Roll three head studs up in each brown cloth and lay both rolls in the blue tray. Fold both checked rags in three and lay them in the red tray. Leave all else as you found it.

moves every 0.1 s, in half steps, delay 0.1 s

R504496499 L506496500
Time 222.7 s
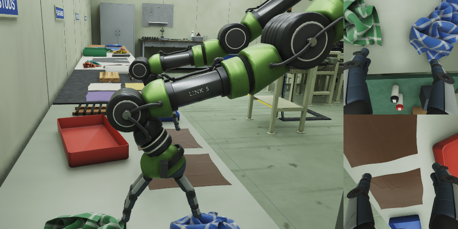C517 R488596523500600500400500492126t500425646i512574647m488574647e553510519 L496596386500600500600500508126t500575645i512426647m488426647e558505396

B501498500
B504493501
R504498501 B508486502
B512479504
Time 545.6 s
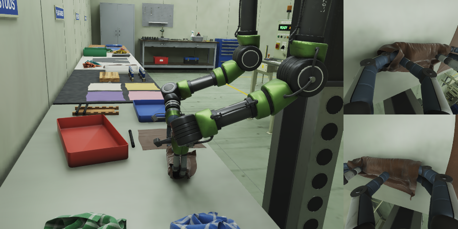C517 R503615518504592461490539591051t500466646i512533647m488535647e576530560 L507615482496592539491461592008t500504642i512491642m488465646e587531452

Li500512495
hold
Rm500466490 Li500512495
Rm500466490
Rm500465490
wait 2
Rt500514500i500491501
Rt500515500i500485497
Rt500516498i500485496
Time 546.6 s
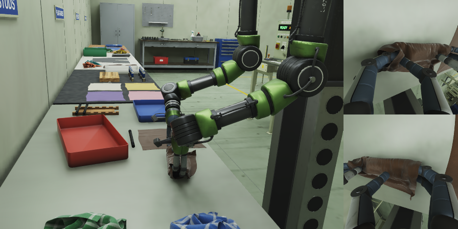C517 R503615518504592461490539591042t500473646i512529647m488534646e576530560 L507615482496592539491461592009t500504643i512492642m488465646e587531452

Rt500516497i500485496
Rt500516496i500486495
Rt500515496i500487496
Rt500513496i500488496
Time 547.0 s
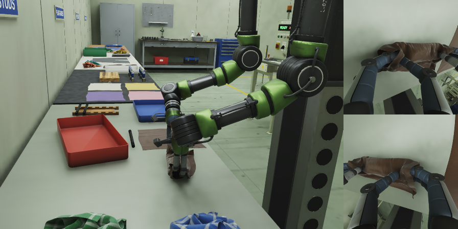C517 R503615518504592461490539591016t500490643i512513643m488534646e576530560 L507615482496592539491461592009t500504643i512492642m488465646e587531452

Ri500489497
Ri500489496
Ri500488495
Ri500488495
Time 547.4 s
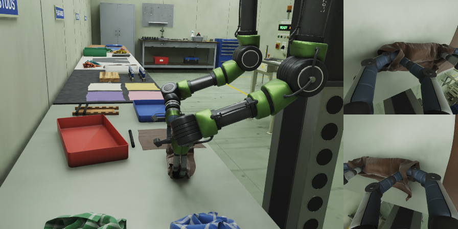C517 R503615518504592461490539591007t500497642i512508642m488534646e576530560 L507615482496592539491461592009t500504643i512492642m488465646e587531452

hold
hold
Ri500487494
hold
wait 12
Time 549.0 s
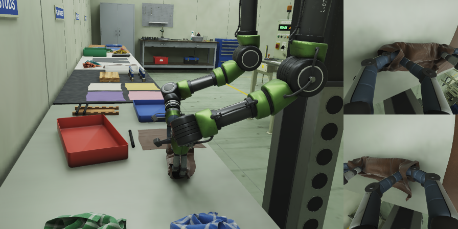C517 R503615518504592461490539591007t500496643i512508642m488534646e576530560 L507615482496592539491461592009t500504643i512492642m488465646e587531452

Lm500531492
hold
hold
hold
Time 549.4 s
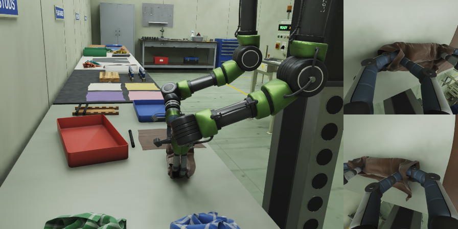C517 R503615518504592461490539591007t500496643i512508642m488533646e576530560 L507615482496592539491461592008t500504643i512492642m488465646e587531452

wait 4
R503496491 L501496509
R503492491 L501492509
R503488491 L501488509
R503486491 L501486511
